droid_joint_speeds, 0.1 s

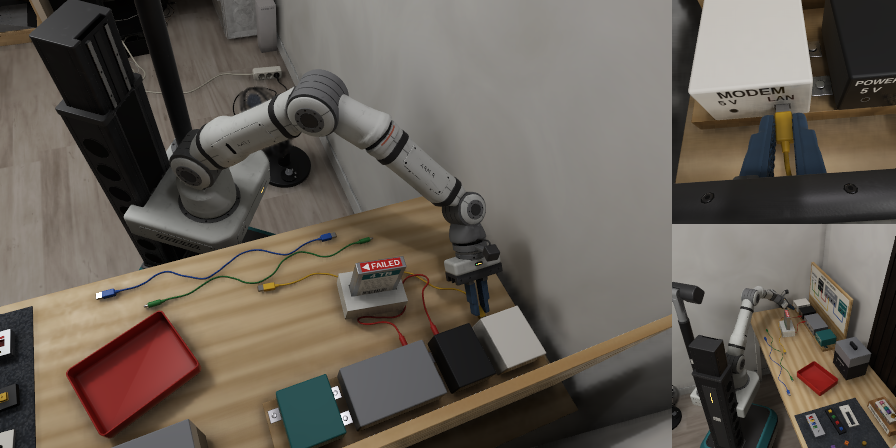R joints 3 40 82 -64 42 -84, 779 -165 53, 44 -62 -65, -81 -58 0, 14. Torso joints 274. Base. Camera 499 -635 940, -7 55 -84, 96 26 9

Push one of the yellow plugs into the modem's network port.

[0.00, 0.02, -0.02, -0.06, 0.02, 0.09, 1.00, 0.000, 0.000, 0.000, 0.00]
